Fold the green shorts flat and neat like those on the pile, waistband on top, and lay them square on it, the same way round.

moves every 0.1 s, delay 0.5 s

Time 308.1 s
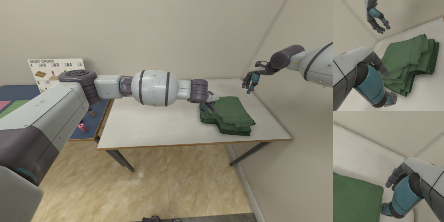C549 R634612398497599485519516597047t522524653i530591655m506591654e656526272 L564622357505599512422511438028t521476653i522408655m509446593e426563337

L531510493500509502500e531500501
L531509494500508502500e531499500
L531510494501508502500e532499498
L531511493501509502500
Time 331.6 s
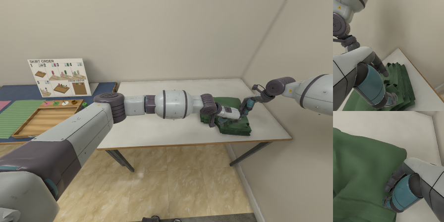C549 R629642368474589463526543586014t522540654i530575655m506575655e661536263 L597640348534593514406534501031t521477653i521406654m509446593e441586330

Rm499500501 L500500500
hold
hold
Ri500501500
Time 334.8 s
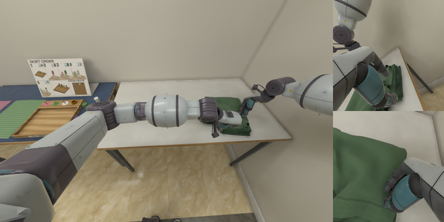C549 R629642368474589463526543586014t522540654i530575655m506575655e661536263 L586630332525595517405528488031t521477653i521406654m509446593e433594326

R500500500 L505500503500501503500t500510500i500490500e509488508
R500499500 L507500505500501505500t500511500i500489500e513485510
R500498500 L508500506500502507500
R500498500 L509500506500502507500
R500497500m500499500 L509500506501502507500
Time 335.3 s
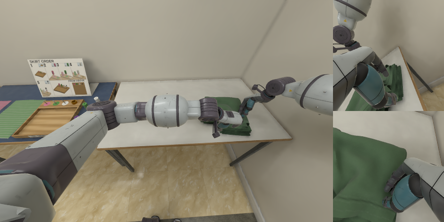C549 R629642368474589463526543586015t522540654i530575655m506576655e661536263 L586629333525595517404527488036t521481653i521403654m509446593e434593326

R500496500 L508502506500502507500
R500495500 L507501507500502507500
R500496500 L507501507500502507500
R500495500e499494502 L506501507500502507500
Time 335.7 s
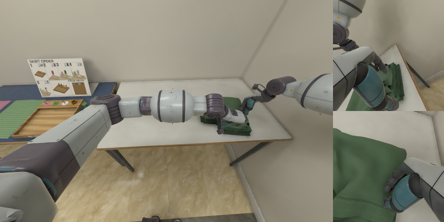C549 R629641368474589463526543586015t522540654i530575655m506576655e661536262 L589629335516597517402518490052t521491653i521392654m509446593e440586330

R500494500e500495500 L506502507500502507500
R500493500e500496500 L505502507501502507500
R500494500e501499498 L504504507500502508500
R500492502e500498500 L504502508500502507500
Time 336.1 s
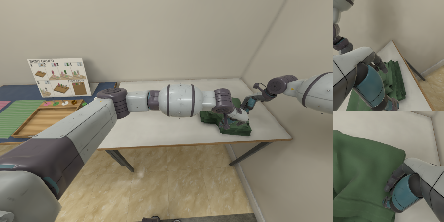C549 R629639368474589463526543586014t522540654i530575655m506575655e661535262 L592630338506598517400507494052t521492653i521392654m509446593e448580333

R501495502 L503506507500502507500
R501491508 L502508507501502507500
R500492511 L501512507500501507500
R500492511 L502511506500501505500
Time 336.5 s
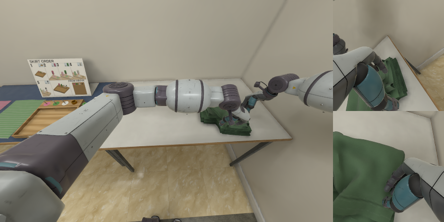C549 R629636368474589463526543586014t522540654i530575655m506575655e662534262 L594631341496598517400496497052t521492653i521392654m509446593e456575335

R501493510 L501509506500501504500
R501495507 L500507503500501503500
R500497504 L500504502
L500502501
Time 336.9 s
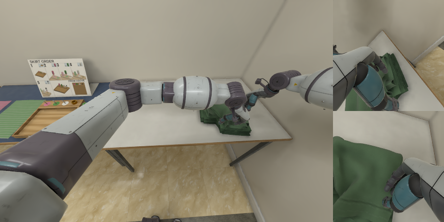C549 R629633371474589463526543586014t522540654i530575655m506575655e661533264 L594635344486598517401486500052t521492653i521392654m509446593e463572335

hold
hold
hold
L500501500
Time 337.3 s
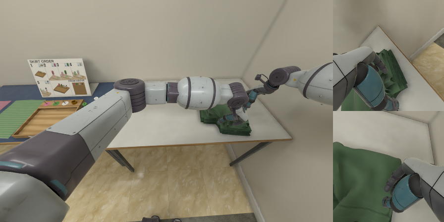C549 R629631374474589463526544586014t522540654i530575655m506575655e659533266 L594638346482597517402481501052t521492653i521392654m509446593e466572335

L500502500
L500503500
L500504501
L500506501
L501507501
L501506500
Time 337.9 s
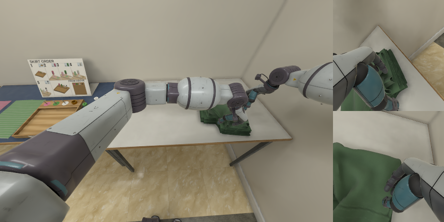C549 R629631374474589463526544586014t522540654i530575655m506575655e660533266 L594639346482597517402481501052t521492653i521392654m509446593e466573334

L500505500
L500504501
Le501497501
L500501500
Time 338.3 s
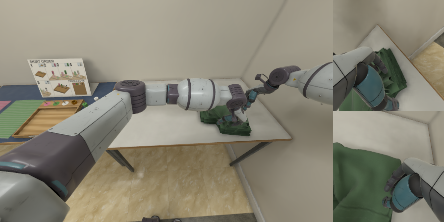C549 R629631374474589463526543586014t522540654i530575655m506575655e660533266 L595641346482597517402481501052t521492653i521392654m509446593e466574334

hold
hold
hold
hold
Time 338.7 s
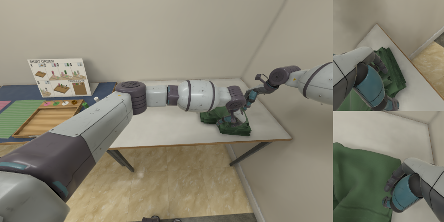C549 R629631374474589463526543586014t522540654i530575655m506575655e660533266 L595643347482597517402481501052t521492653i521392654m509446593e466574334

L501500500
L502500500
L503500500
L503500499
L503500499
L504500500
L504500500
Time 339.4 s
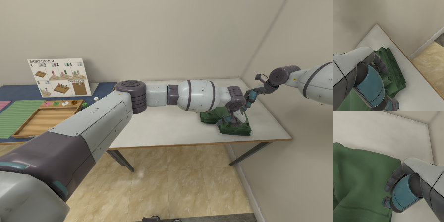C549 R629631374474589463526543586014t522540654i530575655m506575655e660533266 L595643347482597517402481501052t521492653i521392654m509446593e467574334

L504500499
L504500499
L503500500
L502500501
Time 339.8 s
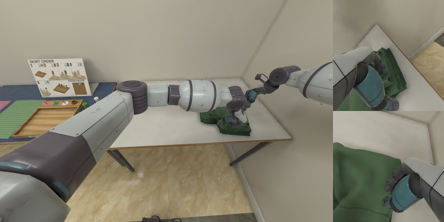C549 R629631374474589463526543586014t522540654i530575655m506575655e660533266 L596643346482597517402481501052t521492653i521392654m509446593e468574334

L502500500
hold
hold
hold
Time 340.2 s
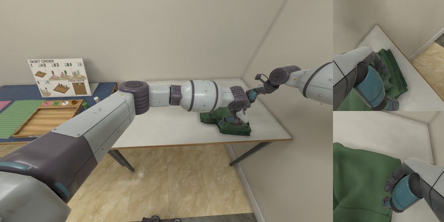C549 R629631374474589463526543586014t522540654i530575655m506575655e660533266 L598643346482597517402481501052t521492653i521392654m509446593e470574333

hold
L501500500
L502500500
L503500500
